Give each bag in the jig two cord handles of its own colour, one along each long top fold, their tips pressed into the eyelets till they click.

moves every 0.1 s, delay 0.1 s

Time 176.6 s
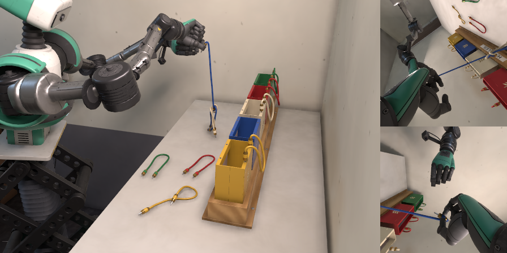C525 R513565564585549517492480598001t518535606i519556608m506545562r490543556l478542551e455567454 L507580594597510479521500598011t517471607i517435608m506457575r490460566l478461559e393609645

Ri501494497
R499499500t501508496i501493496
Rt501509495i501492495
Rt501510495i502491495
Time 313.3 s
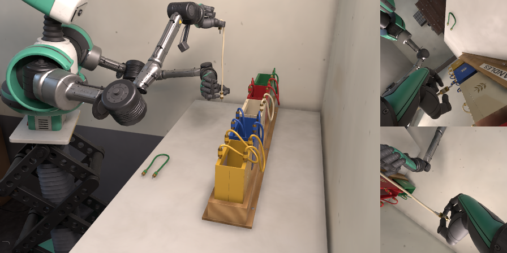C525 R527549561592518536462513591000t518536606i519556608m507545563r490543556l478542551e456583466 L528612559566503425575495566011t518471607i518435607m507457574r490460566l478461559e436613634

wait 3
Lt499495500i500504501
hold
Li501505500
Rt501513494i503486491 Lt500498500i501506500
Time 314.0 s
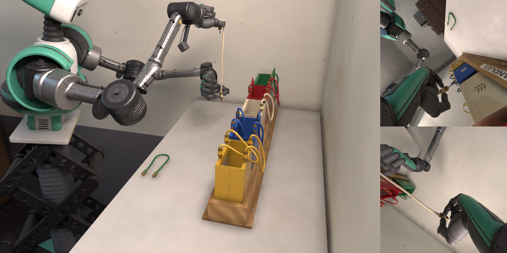C525 R527549561592518536462513591000t518536606i519556608m507545563r490543556l478542551e456583466 L528612559566503425575495566004t517467607i518439608m507457574r490460566l478461559e436613634

hold
Lt500499500i500505500
Lt501500498i500502498r500500499
Lt501494496i501507495m500500498r500500497l500499498
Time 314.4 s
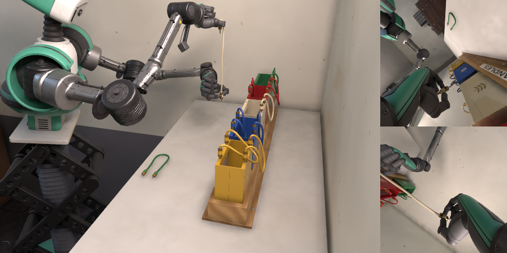C525 R527549561592518536462513591000t517536606i519556607m507545563r490543556l478542551e456583466 L528612559566503425575495566002t517467607i518443609m507457574r490460566l478461559e436613634

Lt502488493i503511492m500500497l501500497
Lm500500497r500500497l501499497
Lt502487494i501512494m500500497r500500497l501499498
Lm500500497r500500497l501499498
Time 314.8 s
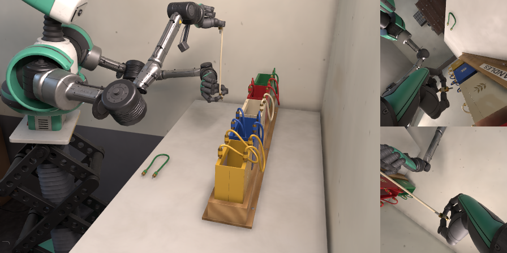C525 R527549561592518536462513591000t517536606i519556607m507545563r490543556l478542551e456583466 L528612559566503425575495566000t517464604i524445607m507457570r490460562l479460556e436613634

Lm500500497r500500497l500500498
Lm500500497r500500497l500500498
hold
Lt502489495i503513492m500500497r500499497l500499498
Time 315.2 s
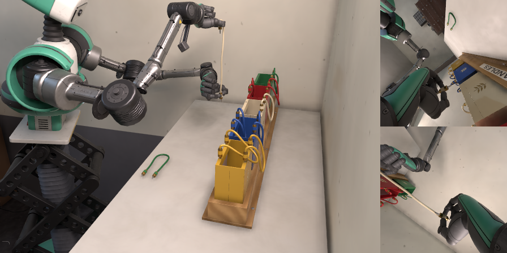C525 R527549561592518536462513591000t517536606i519556607m507545563r490543556l478542551e456583466 L528612559566503425575495566000t517464605i519444608m507457566r490460559l479460553e436613634

hold
R501500496500501500500 L501498499500498501500
R504501488501504500500 L503494498499496501500m500499498r500499499l500499499
R508504479503508500500 L507490498499492501500
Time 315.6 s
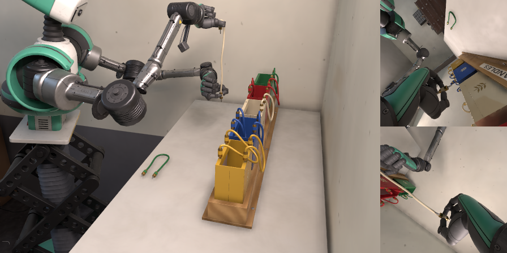C525 R527549559593518533464513592000t517536606i519556607m507545563r490543556l478542551e456583465 L529611559568503427573496568000t517464605i519444608m507457564r490459557l478459552e436613634

R513507472504511499500 L512487496499489502500
R518511469505513499500 L516487495499487502500m500499499r499499499
R522514471505514499500 L518490494498487502500
R524518474505515500500 L520493494498486502500e502497498
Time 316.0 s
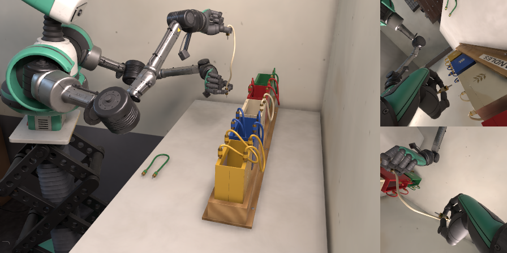C525 R535554546597515518481507598000t517536606i519556607m507545563r490543556l478542551e452587459 L536606558579504439561499579000t517464605i519444608m507455562r490458556l478458551e436613634

R524521477505515500500 L522495494498485502500e503496497
R524523480506515499500 L523496495498485502500
R525526484506515499500 L522500494498485503500
R523526488505515499500 L521502494499486503500
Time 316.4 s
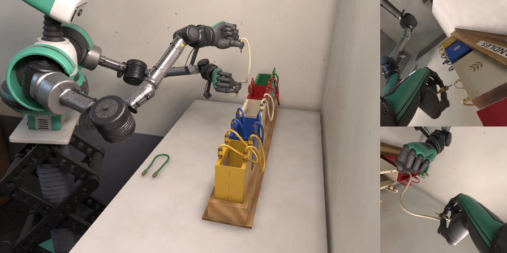C525 R547565536599514495505498600000t517536606i519556607m507545563r490543556l478542551e450593458 L547605556591506460540504592000t517464605i519444608m507455562r490458556l478458551e438612632

R519523492504513499500 L518504495499488502500
R513518496503509499500 L513503497499491501500
R508513499502506500500 L507504498499494501500
R503508500501504500500 L503502499500496500500
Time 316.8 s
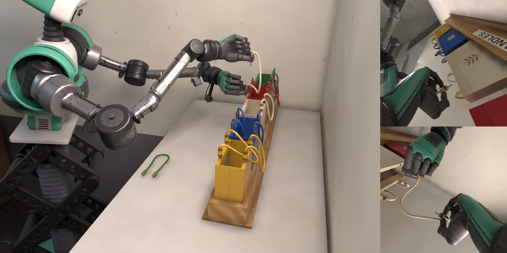C525 R552572534598515485517494598000t517535606i519556607m507545563r490543556l478542551e451599461 L552607555595507470530506595000t517464605i519444608m507455562r490458556l478458551e439611629

R501503500
hold
hold
R499500500
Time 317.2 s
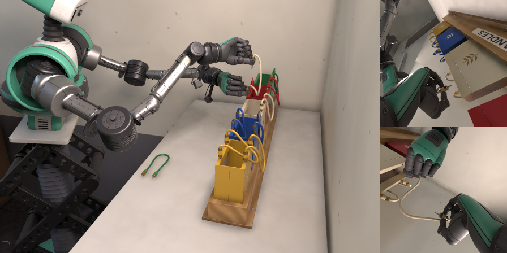C525 R552573534597514483518494598000t517535606i519556607m507545563r490543556l478542551e451600462 L552607555596507471528505596000t517464605i519444608m507455562r490458556l478458551e439611629

hold
hold
Lt502490496i503513491r500499500
hold
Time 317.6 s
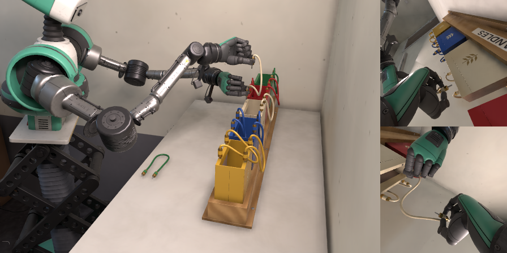C525 R552573534597514483518494598000t517535606i519556607m507545563r490543556l478542551e451600462 L552607555596507471528505596000t517464605i519444608m507455562r490457556l478458551e439611629

hold
hold
L500501500
L500503500
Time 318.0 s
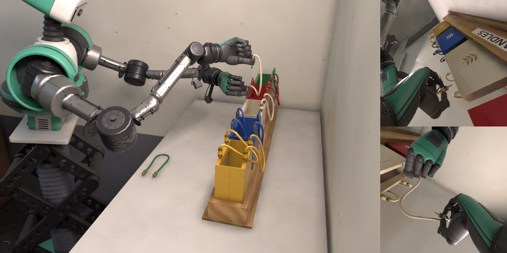C525 R552573534597515483518494598000t517535606i519556607m507545563r490543556l478542551e451600462 L552607555596507471528505596000t518464605i519444607m507455562r490457556l478458551e439611629

L500505501
L499504501
L499503500
L500503500
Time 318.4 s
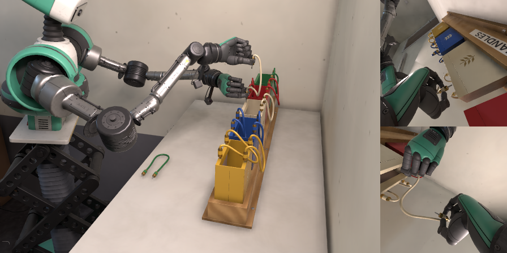C525 R552573534597515483518494598000t517535606i519556607m507545563r490543556l478542551e451600462 L552609555596507471528505596000t518464605i519444607m507455562r490457556l478458551e439613628

L501504500
L500503500
L500503500
L500504500
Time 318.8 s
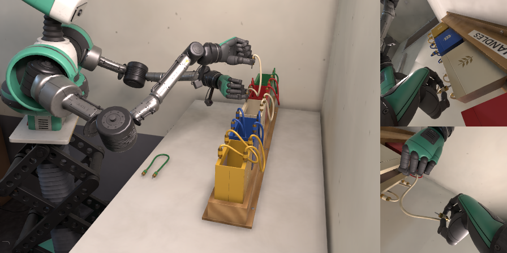C525 R552573534597514483518494598000t517535606i519556607m507545563r490543556l478542551e451600462 L553610555596507471528505596000t518464605i519444607m507455562r490457556l478458551e438613627

L500505500
L500505501
L501506501
Rt503514493i502487492 L501507501
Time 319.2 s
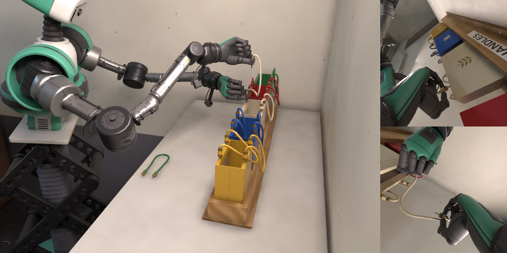C525 R552573534597514483518494598000t517535606i519556607m507545563r490543556l478542551e451600462 L552611555596507471528505596000t517464605i519444607m507455562r490457556l478458551e438614627

L501506501
L500505501
hold
L501500500
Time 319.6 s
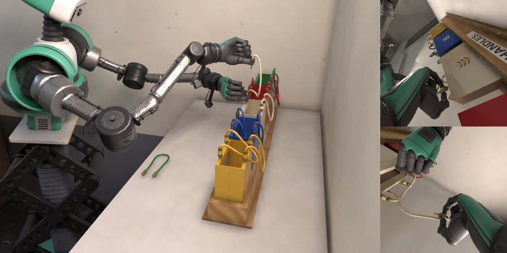C525 R552573534597514483518494598000t518535606i521556607m507545563r490543556l478542551e451600462 L552612555596507471528505596000t517464605i519444607m507455562r490457556l478458551e438614626

L501500501
hold
hold
hold
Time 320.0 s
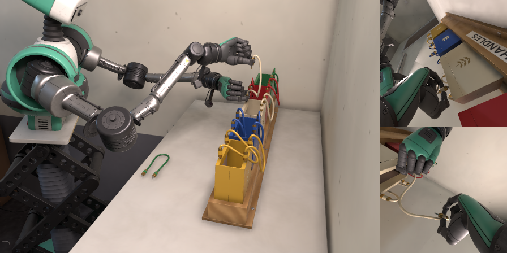C525 R552573534597514483518494598000t518535606i521556607m507545563r490543556l478542551e451600462 L553612555596507471528505596000t517464605i519444607m507455562r490457556l478458551e438614627

hold
L500500501t501491497i502512493
L498500502t501496499i501505497
L490498505t500501500i499500500
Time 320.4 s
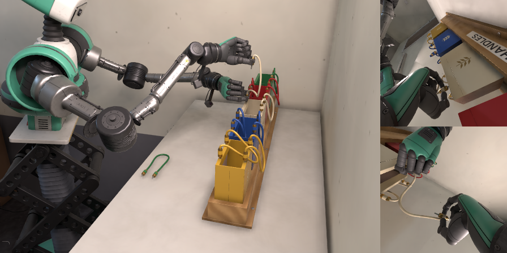C525 R552573534597514483518494598000t518535606i521556607m507545563r490543556l478542551e451600462 L552611555596507471528505596000t517465606i521444608m507455562r490457556l478458551e438614627

R500501500 L481497510i498499500
R497508502501500499500 L473495518t500502499i500499499
R495517502 L470493525t500503500i500498499
R493527502502500498500 L477493527t500506502i499493500m500501505r500500503l500500502
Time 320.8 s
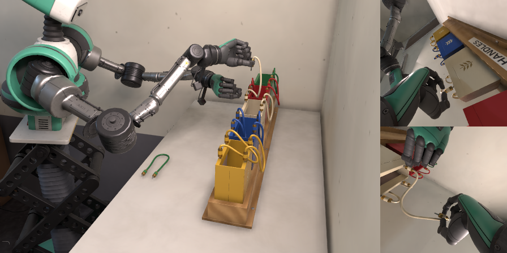C525 R551577534598514483518493598000t518535606i521556607m507545563r490543556l478542551e449603461 L543610562596507472528505596004t517467605i519442607m507455562r490457556l478458551e432616640

R493532502503500497500t504514493 L487494525t500504501m500501506r500502506l501502505e487498523
R493536502503501497500 L495496520m500500507r500501504l500501503
R494536502502501497500 L499497514i499498500m500500506r500502505l501502505
R494536502502500497500 L500499507m500500505r500502504
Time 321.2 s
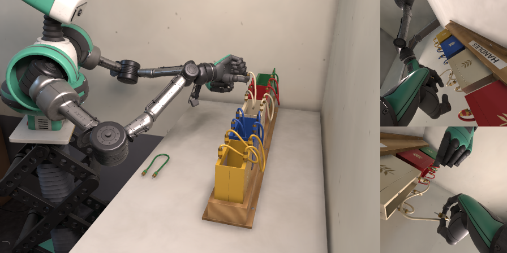C525 R548591535598511483519489598000t519535606i521556607m507545563r490543556l478542551e444613461 L539608571596507472528505596011t517471606i518436608m507456570r490459562l478460556e427616647

R494535502503500496500 Lm500501504
R495531502503501497500 Lr500500502l500500502
R497526501502501498500
R499518501501500498500 Lr500500501
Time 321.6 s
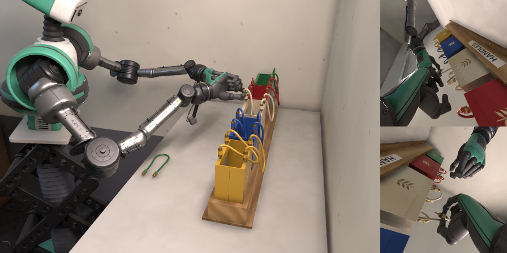C525 R547604536598508483518484597000t519535606i521556607m507545563r490543556l478542551e437624464 L539608571596507472528505596010t517471606i517435608m507457574r490460565l479461559e427616647

R499512500
R500506500
R500502500
hold
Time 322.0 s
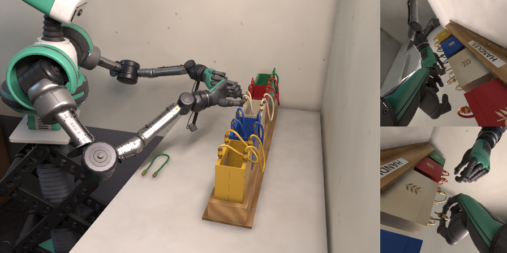C525 R547608536598507483518484597000t519535606i521556607m507545563r490543556l478542551e435626465 L539608571596507472528505596010t517471606i517435608m507457574r490460566l478461559e427616647

hold
hold
hold
hold
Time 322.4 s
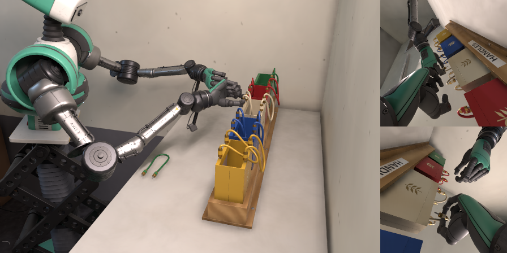C525 R547608536598507483518484597000t519535606i521556607m507545563r490543556l478542551e435626465 L539608571596507472528505596010t517471606i517435608m507457574r490460566l478461559e427616647

hold
hold
hold
hold
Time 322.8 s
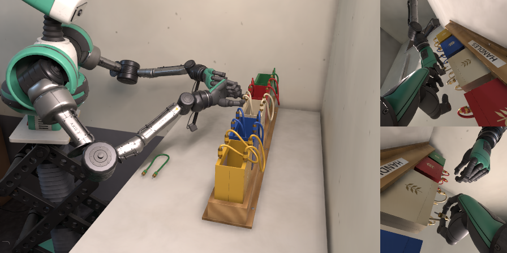C525 R547608536598507483518484597000t519535606i521556607m507545563r490543556l478542551e435626465 L539608571596507472528505596010t517471606i517435608m507457574r490460566l478461559e427616647

R499502500497500500500
R499503500495500500500
R499503499495500500500
R500503499497501500500
R500503500
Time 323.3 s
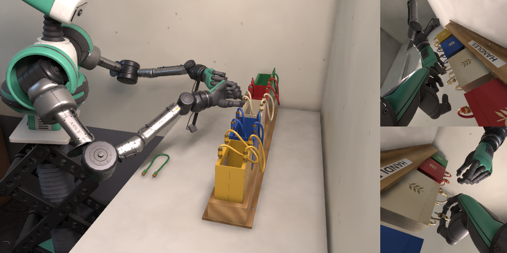C525 R546609535598505482518489598000t519535606i521556607m507545563r490543556l478542551e436625464 L539608571596507472528505596010t517471606i517435608m507457574r490460566l478461559e427616647

R500503500499500501500
R500503500
R500503499500500500500
R500504500
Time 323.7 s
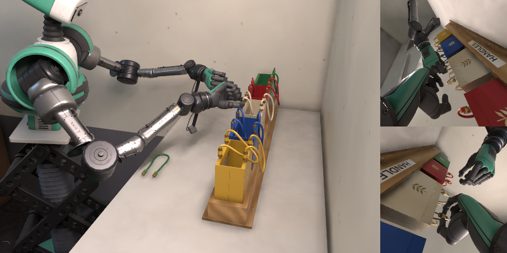C525 R546610535598506482519491598000t519535606i521556607m507545563r490543556l478542551e436625464 L539608571596507472528505596010t517471606i517435608m507457574r490460566l478461559e427616647

R500504500
R500504500
R500504499t504514493
R501504499
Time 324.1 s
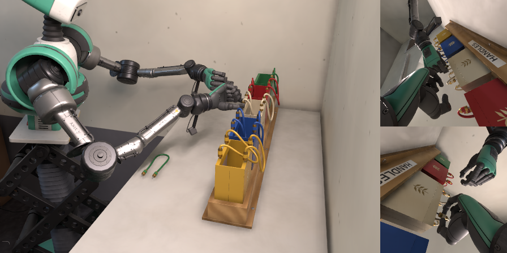C525 R546612535598506482519490598000t519535606i521556608m507545563r490543556l478542551e435626464 L539608571596507472528505596010t517471606i517435608m507457574r490460566l478461559e427616647

R500504500
R500505500
hold
R501504500
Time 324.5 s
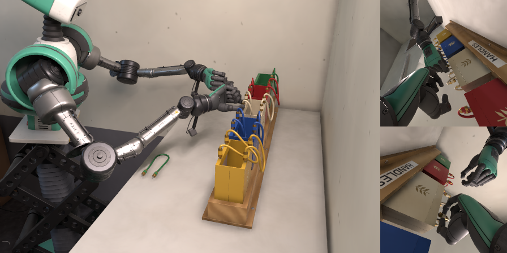C525 R546612535598505482519490598000t520535606i521556607m507545563r490543556l478542551e435626464 L539608571596507472528505596010t517471606i517435608m507457574r490460566l478461559e427616647

hold
hold
R500503500t503511495i500489494
R498503500t501504498i500496498
